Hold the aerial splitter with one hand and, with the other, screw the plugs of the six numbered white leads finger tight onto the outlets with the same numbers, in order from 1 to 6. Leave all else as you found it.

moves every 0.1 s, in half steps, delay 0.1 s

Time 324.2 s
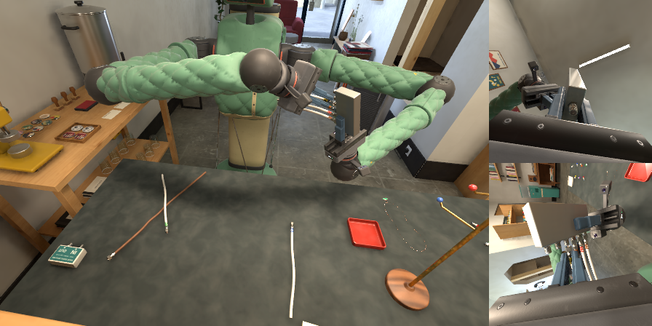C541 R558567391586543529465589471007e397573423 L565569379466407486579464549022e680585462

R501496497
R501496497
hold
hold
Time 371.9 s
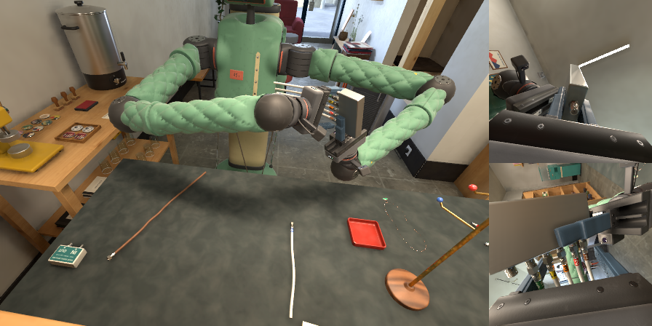C541 R567574394587517546487599488088e408596420 L566569379466407486579464549022e680585462

R454494473
R440488464
R440486464
R464484480
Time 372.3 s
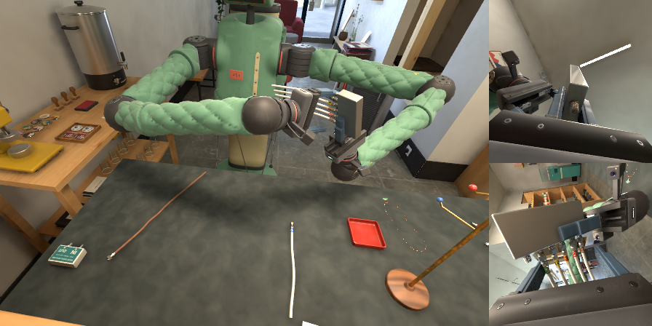C541 R559573389587517546487598488089e404596421 L565570379465408485578462550022e680585462

R488482495
R520490517
R542498533
R553506540
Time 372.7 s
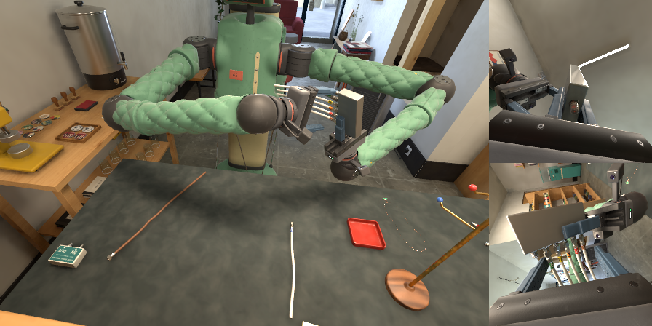C541 R557571388587517546487599488087e403595421 L565569379466407486579464549022e680585462

R552508538
R531512524
R504512507
R475504487
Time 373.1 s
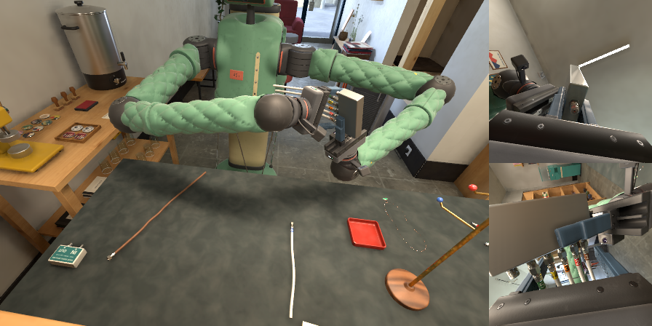C541 R567574394587517546487599488087e408596420 L565569379466407486579464549022e680585462

R454494473
R440488464
R443486466
R464484478
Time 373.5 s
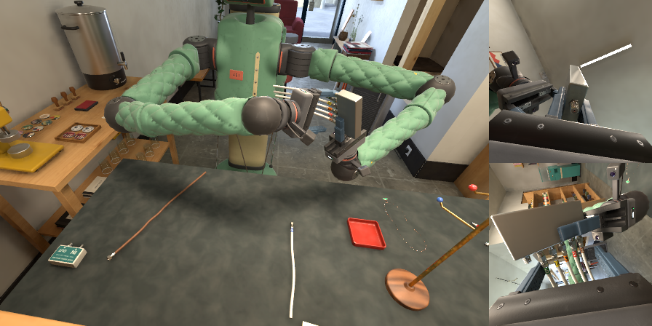C541 R559573389587517546487598488088e404596421 L565570379465408485578462550022e680584462

R488482495
R520490517
R542498533
R553506542
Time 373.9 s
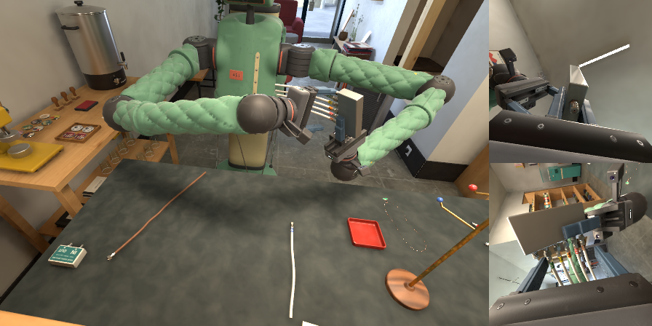C541 R559572389587517546487599488087e403596421 L565569379466407486579464549022e680585462

R552508538
R531512524
R504512507
R474504485
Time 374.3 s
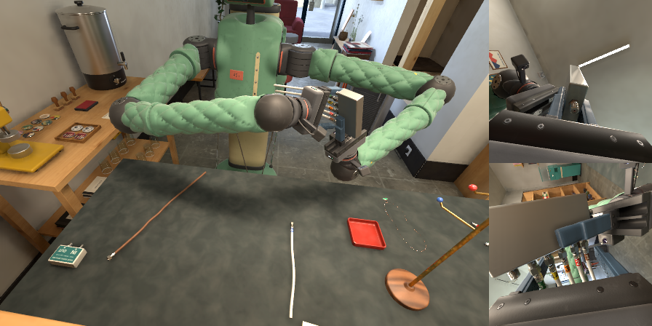C541 R567574394587517546487599488087e408596420 L565569379466407486579464549022e680585462

R454492473
R440488464 L499492504
R443486466e481502506
R462484479e492500502
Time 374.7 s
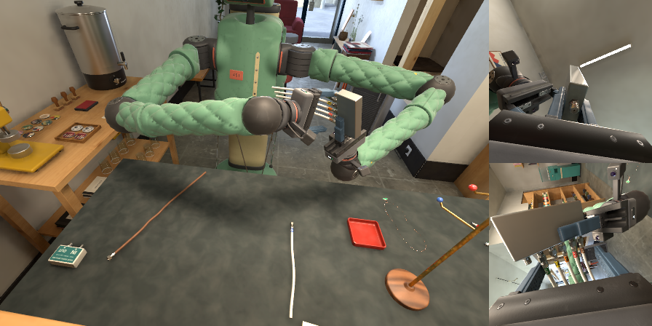C541 R559573389587517546487598488088e404597421 L565570379465408485578462550022e680585462

R486480496e504498499
R518490517e521502493 L501494504
R544498532
R557506541
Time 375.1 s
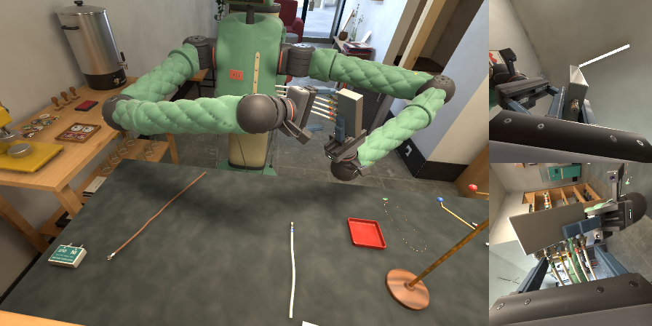C541 R559572389587517546487599488087e402595421 L565569380466407486579464549022e680585462

R551506536
R528512523
R504514507
R475504487 L494494502
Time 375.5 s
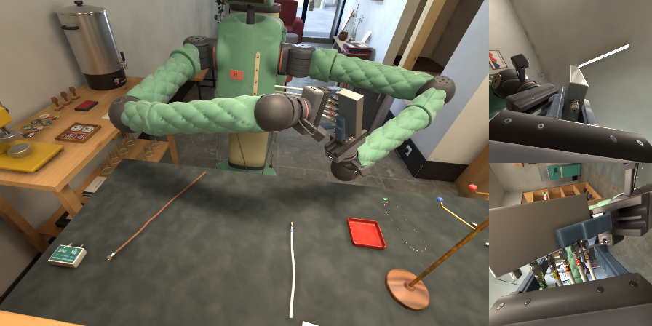C541 R567574394587517546487599489087e408596420 L566569379466407486579464549022e680585462

R454492473
R440488464
R442488464
R461492477
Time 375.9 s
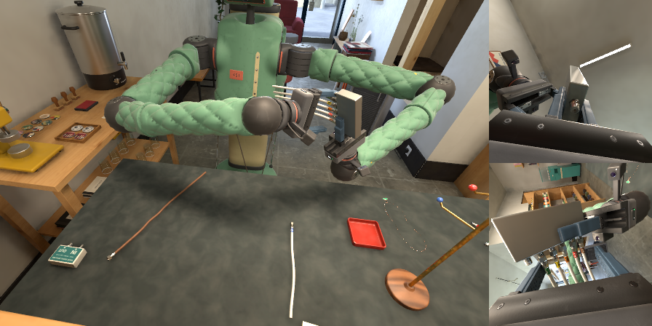C541 R559573389587517546487598488088e404596421 L565570379465407485578463550022e680585462

hold
L501492504
hold
hold
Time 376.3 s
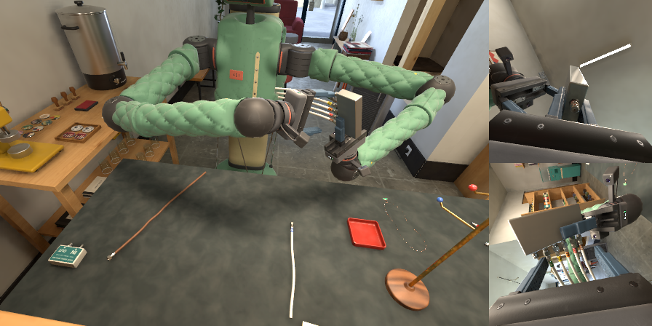C541 R556573386587517546487599488088e402596422 L565570379465407486579463550022e680585462

hold
R499490504
R502484508
R521488521
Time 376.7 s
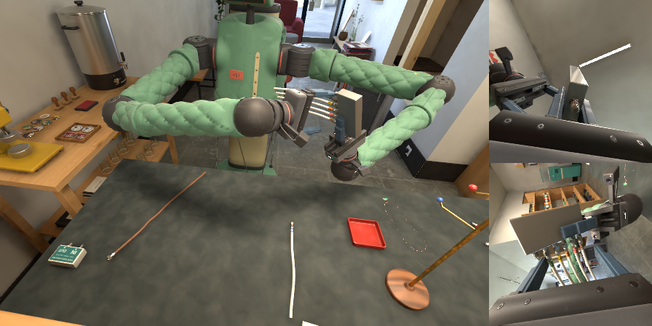C541 R556572386587516546488599488087e402596422 L565569379466407486579463549022e680585462

R542500533
R554508539
R551508536
R531512524
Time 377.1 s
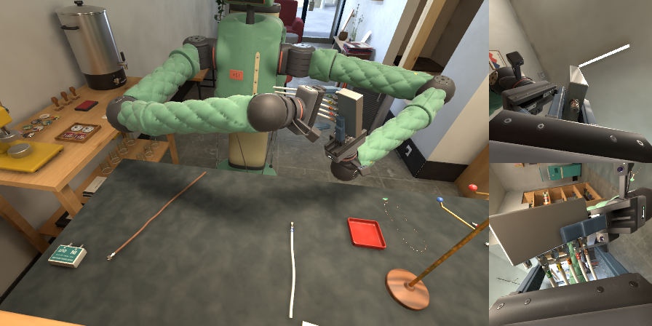C541 R565573392587517546487599488087e406596420 L566569379466407486579464549022e680585462

R504512507
R475504487
R454492473 L497494503
R442488464
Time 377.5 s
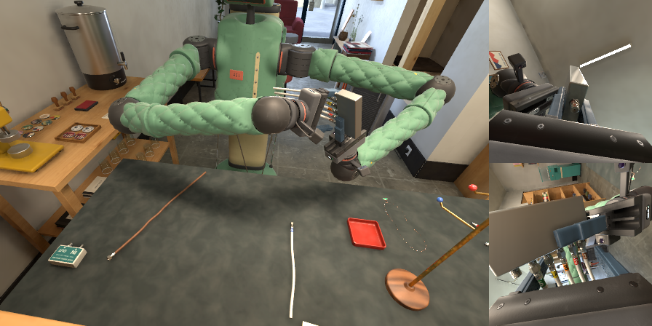C541 R565574392587517546487598488088e407597420 L565570379465407486579463550022e680585462

R443486466
R462482479
R486482496
R521488519
